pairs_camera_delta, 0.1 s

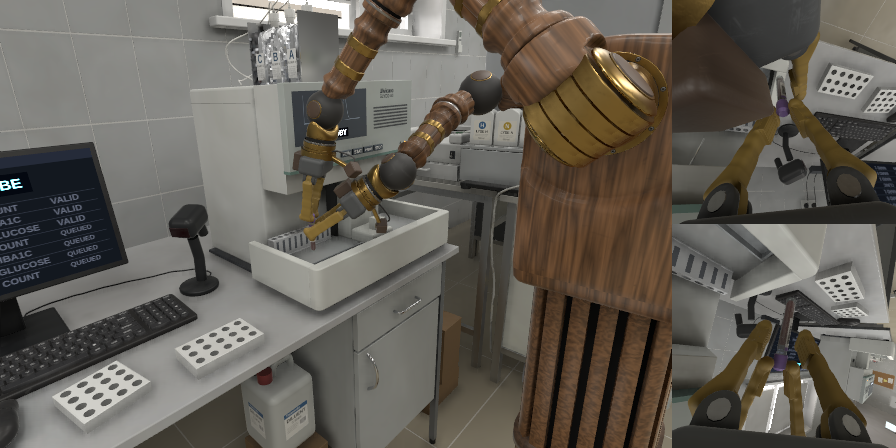R -44 10 840, -79 53 31, -15 31 -94, 31. L -55 -24 829, -16 92 37, -27 32 -91, 13. Camera 478, -4 -95 -32

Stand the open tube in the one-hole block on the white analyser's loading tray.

R: position x=+1 y=+1 z=-1 | L: position x=+0 y=+0 z=+0 grip=-13
